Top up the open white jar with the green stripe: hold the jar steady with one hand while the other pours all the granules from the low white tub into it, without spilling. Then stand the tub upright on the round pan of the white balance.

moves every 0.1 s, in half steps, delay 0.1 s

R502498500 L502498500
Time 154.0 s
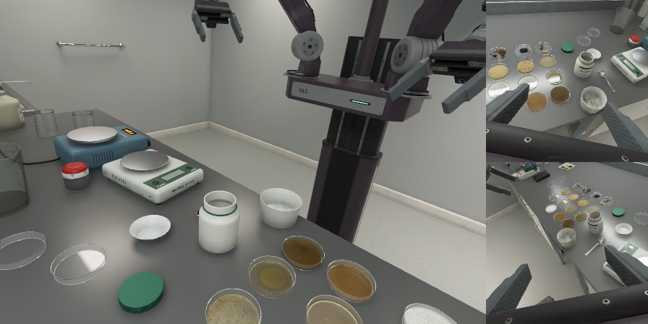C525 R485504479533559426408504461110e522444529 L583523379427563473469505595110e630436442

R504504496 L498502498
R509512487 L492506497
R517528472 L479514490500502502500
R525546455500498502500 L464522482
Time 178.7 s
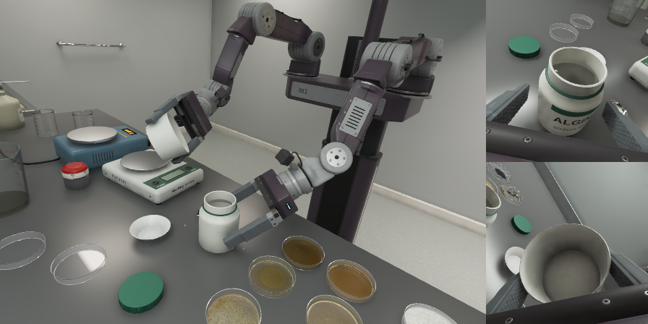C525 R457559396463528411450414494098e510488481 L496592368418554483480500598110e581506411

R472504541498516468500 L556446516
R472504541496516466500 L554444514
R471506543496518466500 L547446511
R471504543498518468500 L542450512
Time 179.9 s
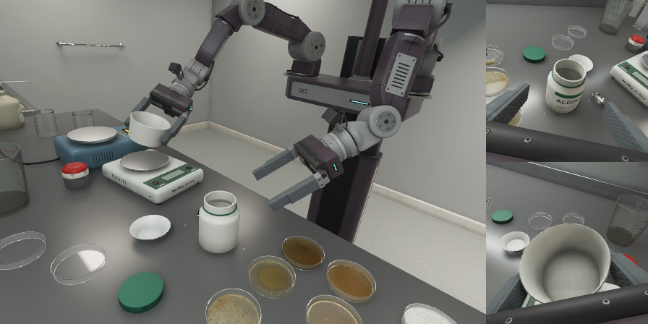C525 R439565422462553424408471526098e502481495 L514572372418554483480500598110e589480409

R482528534496518468500
R485536530496518468500
R488554523497512476500
R492570517499506488500
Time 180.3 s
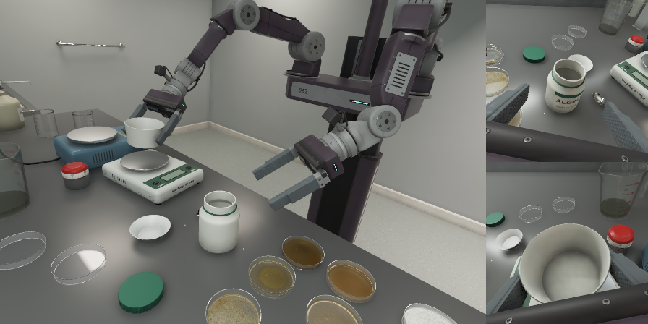C525 R434571429467560427407494538098e499486499 L514572372418554483480500598110e589480409

R497560510500502496500
R500538504
R502518502
R504508502
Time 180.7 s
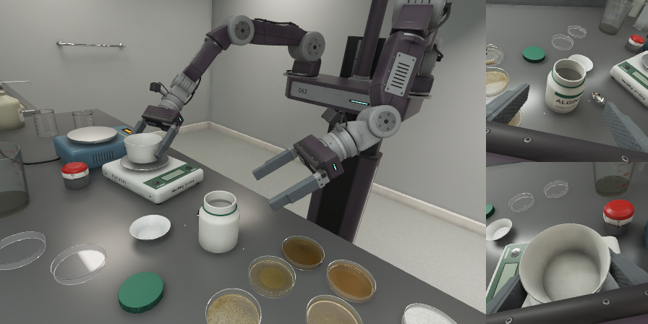C525 R432584431469561427408500540098e496497499 L514572372418554483480500598110e589480409

hold
hold
hold
R502500500500500500512
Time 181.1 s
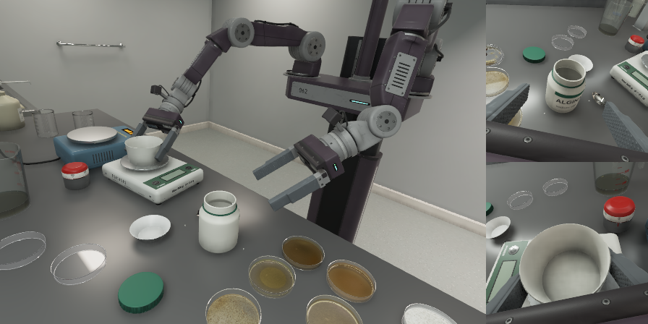C525 R433585431468561428408500540098e496498499 L514572372418554483480500598110e589480409

hold
hold
hold
R502496504
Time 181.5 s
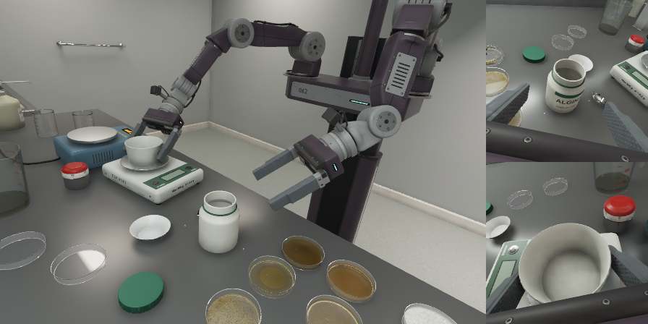C525 R433585431468561428408500540110e496498499 L514572372418554483480500598110e589480409

R505490510
R510484517
R515472529
R520460540
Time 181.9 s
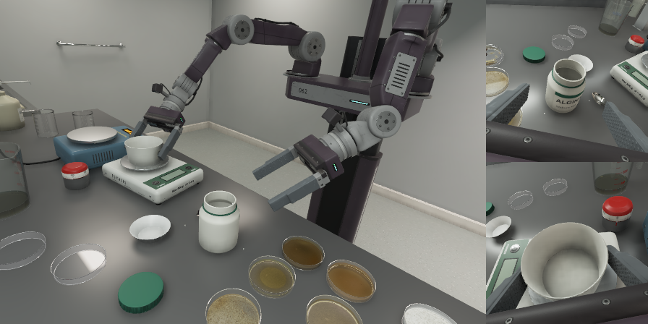C525 R433583434468561428408500540110e496496500 L514572372418554483480500598110e589480409

R523450546
R524444550
R523440548
R523440546
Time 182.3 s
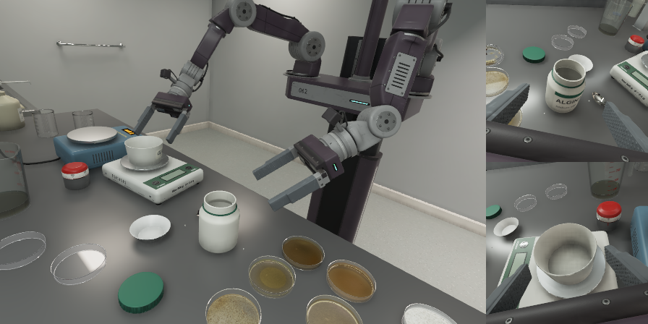C525 R438573444468561428409500541110e497483505 L514572372418554483480500598110e589480409

R523442542
R518446536
R515460527
R510474515
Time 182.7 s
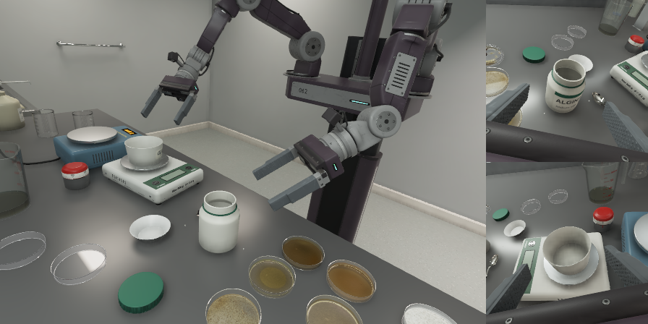C525 R441561452468561428409500540110e501470511 L514572372418554483480500598110e589480409

R505486506
hold
hold
hold
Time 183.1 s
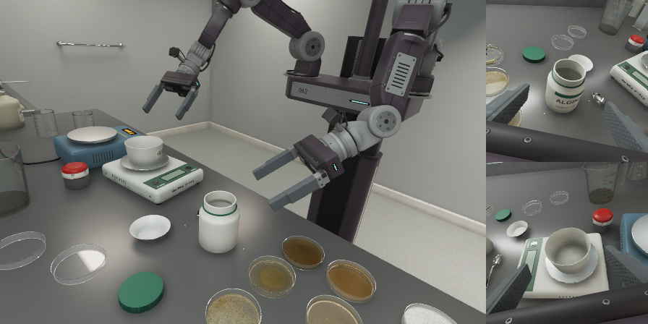C525 R442559453468561428408500540110e502467513 L514572372418554483480500598110e589480409

hold
hold
hold
R504498500
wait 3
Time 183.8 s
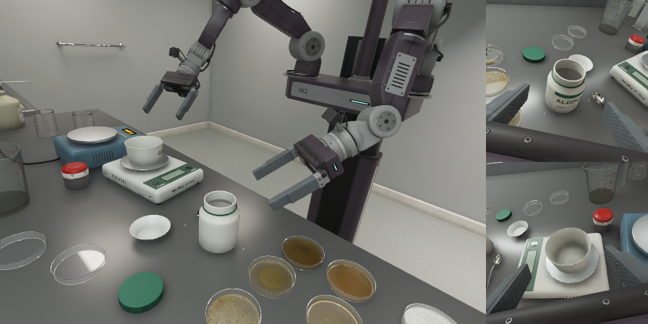C525 R442559453468561428408500540110e502467513 L514572372418554483480500598110e589480409

hold
hold
hold
hold
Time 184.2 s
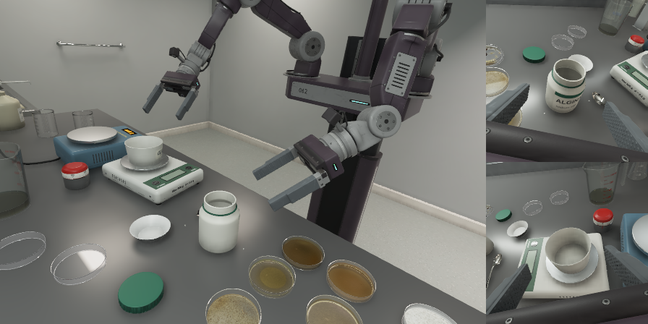C525 R442559453468561428408500540110e502467513 L514572372418554483480500598110e589480409

hold
hold
hold
hold
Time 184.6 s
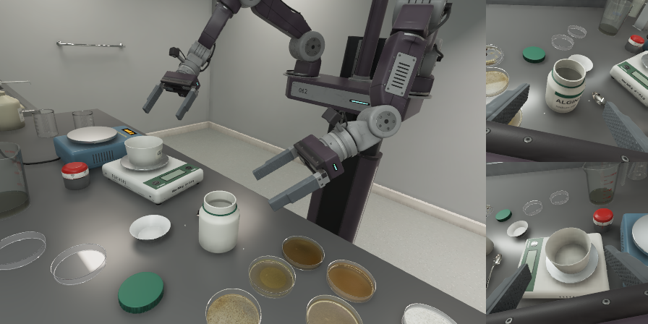C525 R442559453468561428408500540110e502467513 L514572372418554483480500598110e589480409

done
